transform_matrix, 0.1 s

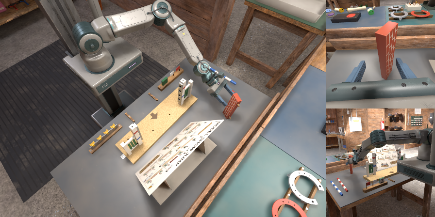R 707 354 888, 88 6 -48, 8 -100 1, 74. Base. Camera 813 -242 1686, -36 34 -87, 73 69 -3
matrix: 0.475 0.079 0.876 0.707 0.046 -0.997 0.065 0.354 0.879 0.010 -0.478 0.888; gripper: 0.074
base: 0.000 0.000 0.000

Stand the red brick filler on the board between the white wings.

matrix: 0.469 -0.095 0.878 0.700 -0.035 -0.995 -0.089 0.363 0.882 0.011 -0.471 0.873
